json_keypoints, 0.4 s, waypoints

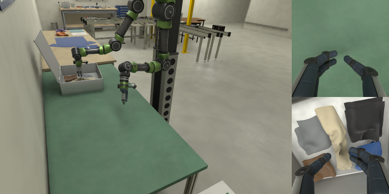R 598 -342 101, 0 0 -100, 26 97 0, 45, tips 0 -32 146, 12 30 147, -12 30 147. L 419 332 137, 0 0 -100, 50 87 0, 16, tips 0 17 146, 12 -16 147, -12 -16 147. Base. Camera 812 1345 817, -42 -75 -51, -88 46 4
{"right": {"points": [597.2, -342.1, 221.2, 589.4, -373.3, 101.0, 606.1, -310.3, 101.3], "thumb": [0.0, -31.8, 145.6], "index": [11.5, 30.5, 147.1], "middle": [-11.5, 30.5, 146.8]}, "left": {"points": [418.8, 331.8, 256.8, 428.0, 347.7, 136.9, 410.0, 316.4, 136.8], "thumb": [0.0, 17.1, 145.6], "index": [11.5, -15.9, 146.6], "middle": [-11.5, -16.2, 146.9]}, "base": [0.0, 0.0, 0.000]}

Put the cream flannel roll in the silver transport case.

{"right": {"points": [597.4, -342.2, 227.2, 589.4, -373.4, 107.1, 606.1, -310.1, 107.3], "thumb": [0.0, -32.0, 145.6], "index": [11.5, 30.8, 147.0], "middle": [-11.5, 30.7, 146.8]}, "left": {"points": [418.9, 331.9, 257.4, 428.1, 347.9, 137.4, 410.1, 316.6, 137.3], "thumb": [0.0, 17.3, 145.9], "index": [11.5, -16.3, 147.0], "middle": [-11.5, -15.8, 147.0]}, "base": [0.0, 0.1, 0.000]}
